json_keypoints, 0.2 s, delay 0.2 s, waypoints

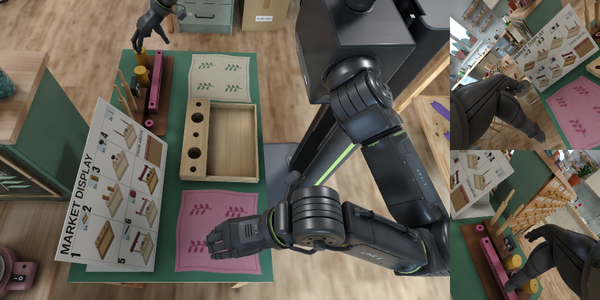R 561 -184 990, 0 -1 -100, 92 39 0, 81, tips 13 -11 103, 20 89 104, 5 90 105, -9 33 59, -18 32 54. L 344 453 1085, 0 0 -100, -100 0 0, 81, tips 13 10 103, 18 -89 104, 3 -90 105, -11 -90 102, -24 -88 86. Base. Camera 397 559 1644, -6 -47 -88, -100 6 4
{"right": {"points": [561.1, -183.3, 1110.2, 514.4, -203.4, 990.4, 607.1, -164.3, 989.9], "thumb": [12.8, -10.5, 103.2], "index": [19.7, 89.0, 104.3], "middle": [5.4, 89.7, 105.3], "ring": [-8.5, 33.4, 59.4], "little": [-18.0, 32.1, 53.8]}, "left": {"points": [343.8, 453.1, 1205.2, 293.3, 452.9, 1085.3, 393.9, 452.8, 1085.1], "thumb": [12.6, 10.4, 103.3], "index": [17.7, -89.1, 104.2], "middle": [3.4, -89.6, 105.2], "ring": [-10.5, -90.1, 102.1], "little": [-23.7, -87.9, 85.7]}, "base": [0.0, 0.0, 0.000]}

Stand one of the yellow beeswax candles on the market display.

{"right": {"points": [561.7, -184.0, 1108.6, 515.0, -204.1, 988.8, 607.7, -165.0, 988.4], "thumb": [12.7, -7.5, 104.2], "index": [19.7, 83.0, 105.3], "middle": [5.4, 86.7, 105.3], "ring": [-8.5, 33.3, 55.4], "little": [-18.0, 33.1, 49.8]}, "left": {"points": [343.8, 453.0, 1205.2, 293.3, 452.9, 1085.2, 393.9, 452.9, 1085.1]}, "base": [0.0, 0.4, 0.000]}
